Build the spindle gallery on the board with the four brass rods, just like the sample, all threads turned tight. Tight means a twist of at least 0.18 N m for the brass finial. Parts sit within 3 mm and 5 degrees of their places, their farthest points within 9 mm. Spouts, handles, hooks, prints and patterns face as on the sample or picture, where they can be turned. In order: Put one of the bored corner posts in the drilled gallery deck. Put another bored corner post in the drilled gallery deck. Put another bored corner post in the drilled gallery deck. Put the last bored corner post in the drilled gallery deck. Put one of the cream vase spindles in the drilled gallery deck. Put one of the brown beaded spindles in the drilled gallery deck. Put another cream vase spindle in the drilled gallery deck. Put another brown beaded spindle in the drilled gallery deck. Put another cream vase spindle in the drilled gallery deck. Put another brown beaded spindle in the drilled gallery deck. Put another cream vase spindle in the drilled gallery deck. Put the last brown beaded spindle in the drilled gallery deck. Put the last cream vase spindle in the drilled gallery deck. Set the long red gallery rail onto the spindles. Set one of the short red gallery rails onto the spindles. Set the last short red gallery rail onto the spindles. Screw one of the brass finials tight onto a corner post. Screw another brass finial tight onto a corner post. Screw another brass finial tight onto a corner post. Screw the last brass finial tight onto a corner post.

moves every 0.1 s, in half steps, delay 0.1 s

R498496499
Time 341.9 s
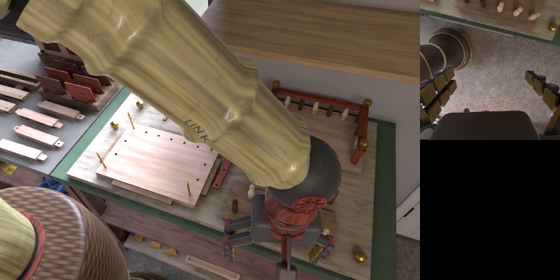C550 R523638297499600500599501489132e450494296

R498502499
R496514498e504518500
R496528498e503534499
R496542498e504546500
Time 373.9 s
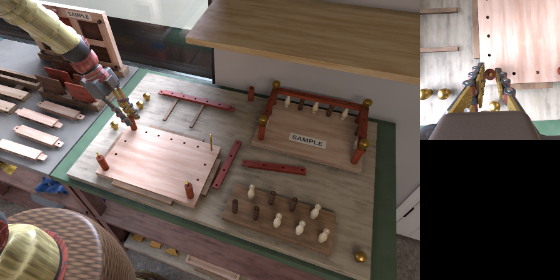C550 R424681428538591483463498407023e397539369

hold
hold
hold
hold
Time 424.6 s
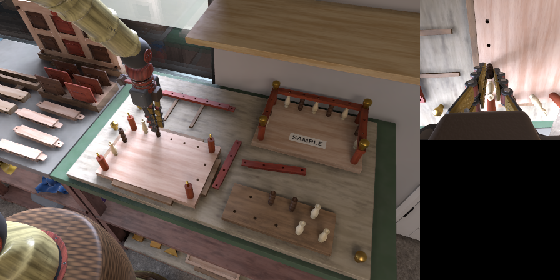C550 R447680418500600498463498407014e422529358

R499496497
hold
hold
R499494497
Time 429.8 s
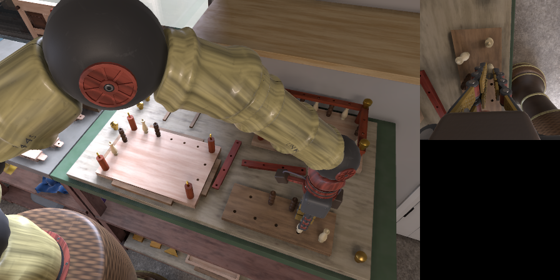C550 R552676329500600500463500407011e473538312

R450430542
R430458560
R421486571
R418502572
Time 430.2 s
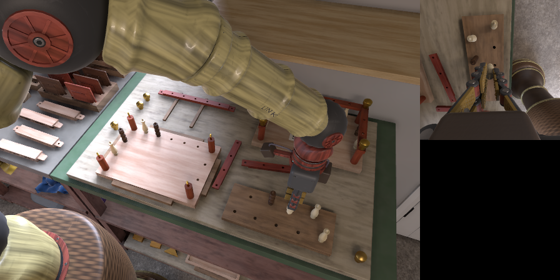C550 R542662338501600500463500407011e462528315

R416510572
R416508572
R414506573
R414506573
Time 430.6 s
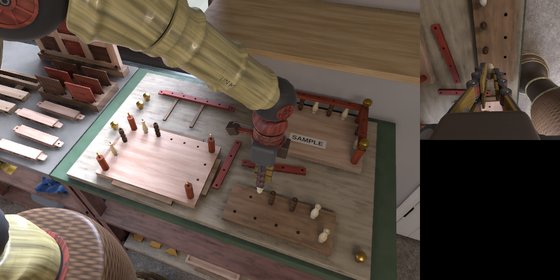C550 R525664354501600500463500407011e453524322

R416506573
R418508574
R416508573
R416508573
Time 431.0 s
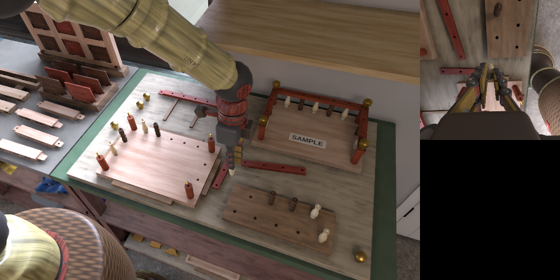C550 R507666370501600499463500407011e445522329

R416508573
R416506573
R416506572
R416508573
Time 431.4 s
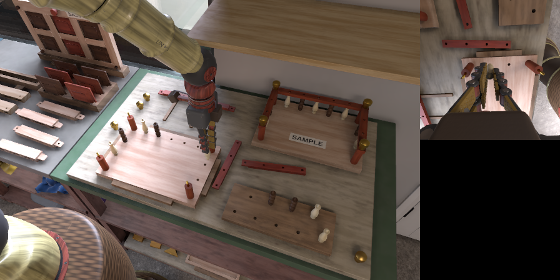C550 R489668387501600499463500407011e437522336

R416508573
R418508572
R422506568
R430506560
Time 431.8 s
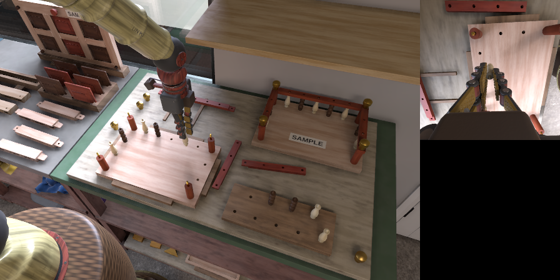C550 R471670402501600499463500407011e430523345

R449502546
R466500529
R484498513
hold
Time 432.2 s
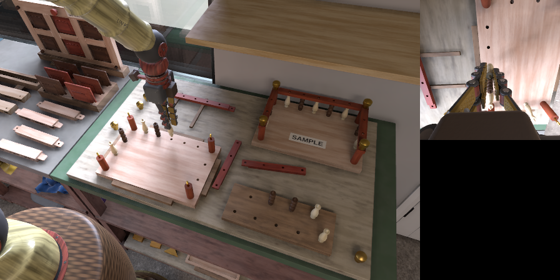C550 R460672413501600500463500407011e426525350

hold
hold
hold
R498508499
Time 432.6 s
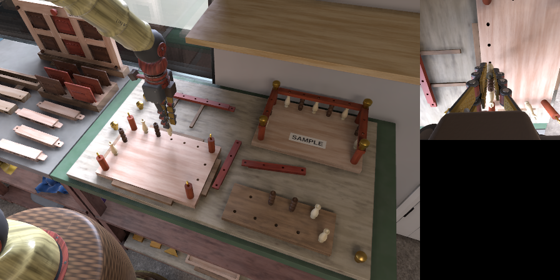C550 R460672413500600500463500407011e426525351

R496518498
R497520497503500499500
R499514497
R501512498
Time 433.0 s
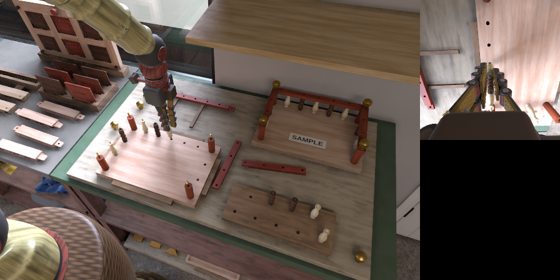C550 R459675413500600500463501407011e426527352

R499516497
R497524497
R496534494
R496534494
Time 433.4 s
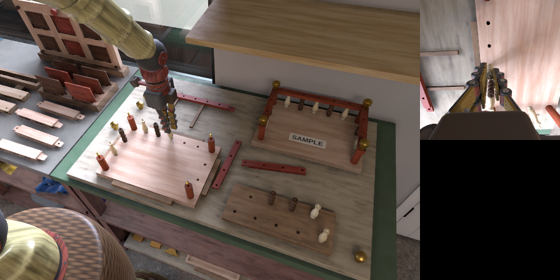C550 R459678413501600501463501407011e427528353

hold
hold
hold
R497508497497500501521
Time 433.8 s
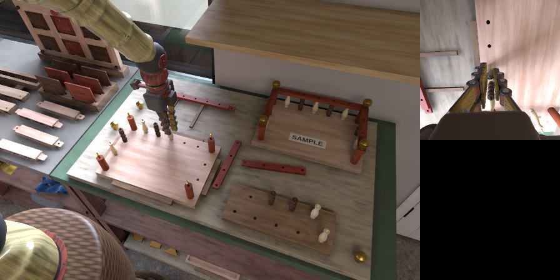C550 R459680413501600502463502407011e428529355

R498500499
R498498499
hold
hold
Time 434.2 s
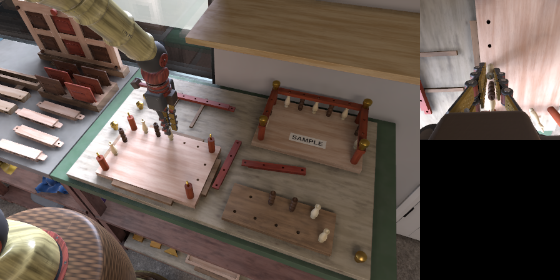C550 R459680414501600500463500407014e428529355

hold
hold
R499492497
R499474497
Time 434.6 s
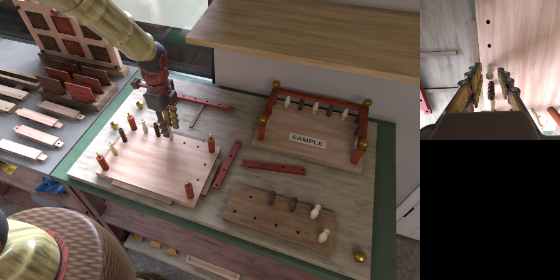C550 R459680414501600500463501407032e428529355

R502454496
R512432487
R525424476
R550442458
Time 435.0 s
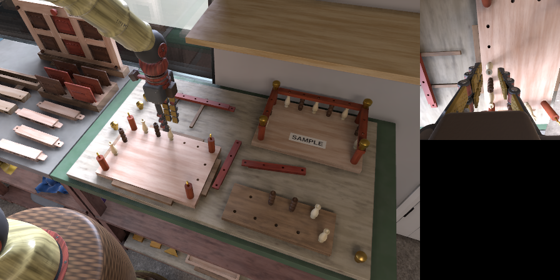C550 R461669412501600501463501407032e426525350

R569474442
R581494434
R586504432
R585506429
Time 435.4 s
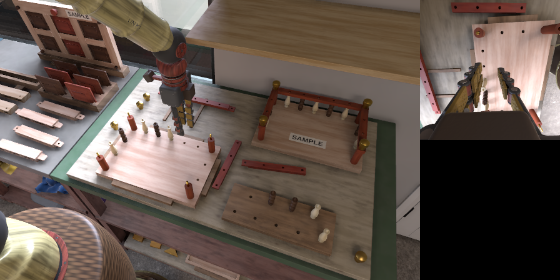C550 R476664400500600501463501407032e430521341

R584506428
R583506430
R583506430
R583506430
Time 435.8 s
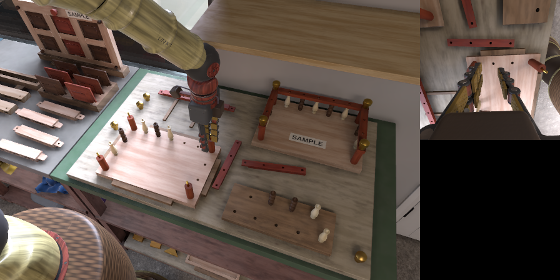C550 R495666385500600501463501407032e439522336

R584506428
R585506429
R585506429
R583506430
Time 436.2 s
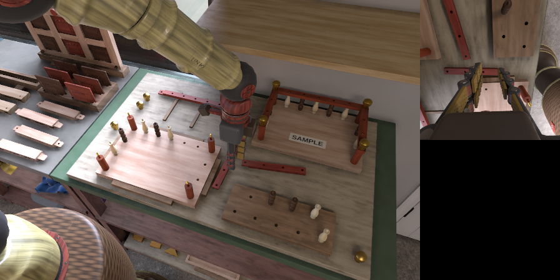C550 R513668370500600501463501407032e448525330

R583506430
R577504434
R567504441498500499500
R550502458
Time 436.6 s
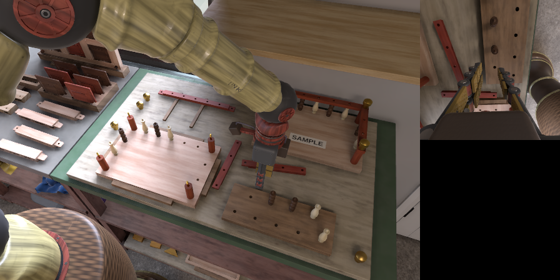C550 R529670358499600501463501407032e458529324

R530500474
R512498487
R502496494
R499496497
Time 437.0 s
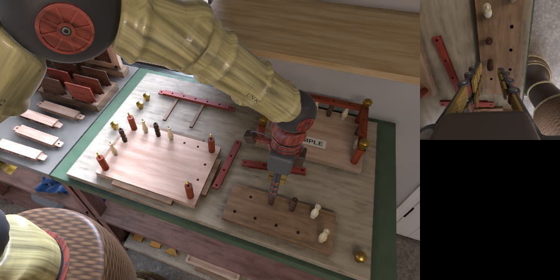C550 R536670351499600500463500407032e463532322

hold
R499500497
R499510497
R497522497
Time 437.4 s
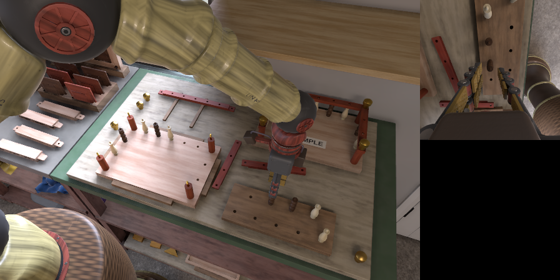C550 R537671351500600500463500407032e463532322

R496536498
R498540499500500500475
R496534498
R498520499
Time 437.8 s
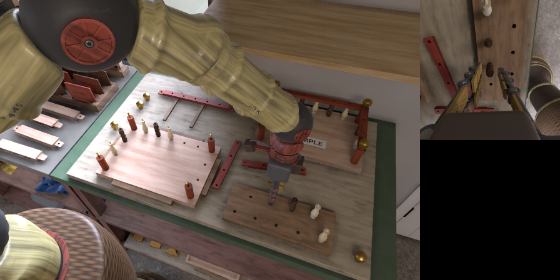C550 R537679351499600500463500407032e467536323

R496508498
hold
hold
hold
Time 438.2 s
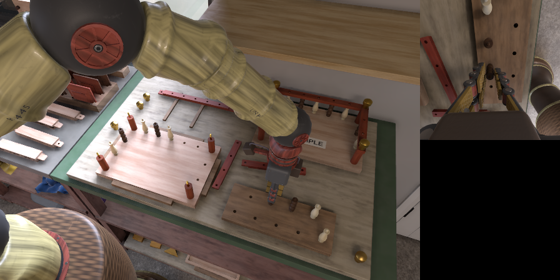C550 R536681351499600500463500407015e468537324

hold
R499492497
R499474497
R493452501
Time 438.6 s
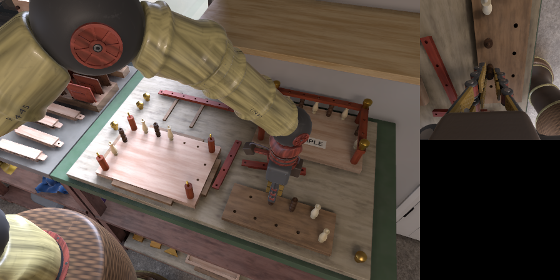C550 R537681351499600500463500407014e468537324

R477444514
R459448531
R439466553
R422482568500500500500
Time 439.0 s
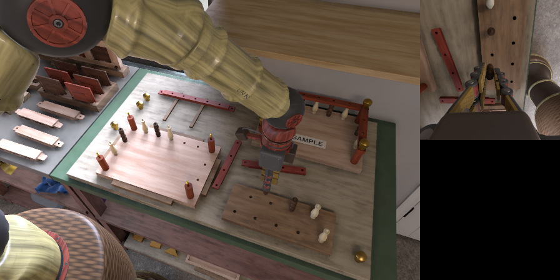C550 R531670356500600500463500407014e461531324

R414488573
R414486573
R414486573
R414488573
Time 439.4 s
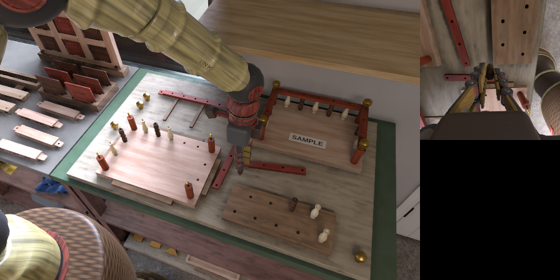C550 R513668372501600499463500407014e451526330

R414488573
R414488573
R413486575
R413486575
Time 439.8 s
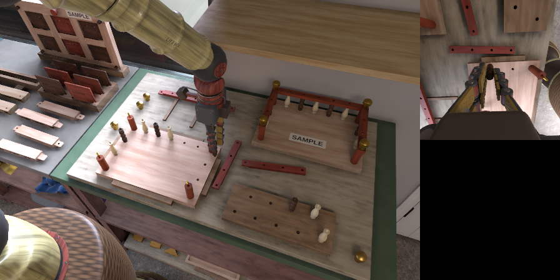C550 R495666388501600499463500407014e441523336

R414488573
R417492570
R428508559
R445526544
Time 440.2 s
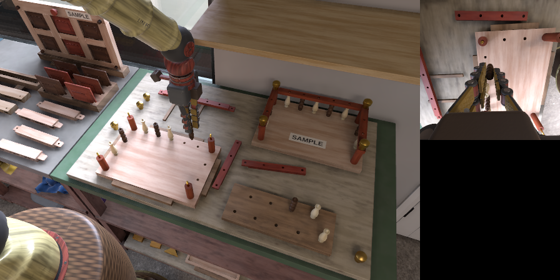C550 R477665404501600499463500407014e432522342

R470536525
R490532509
R497518501
hold
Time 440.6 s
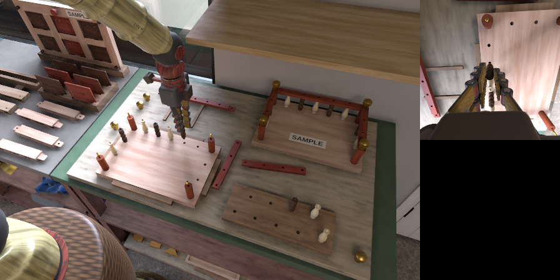C550 R471672409500600500463500407014e431526348

hold
hold
R497506501
R496516500
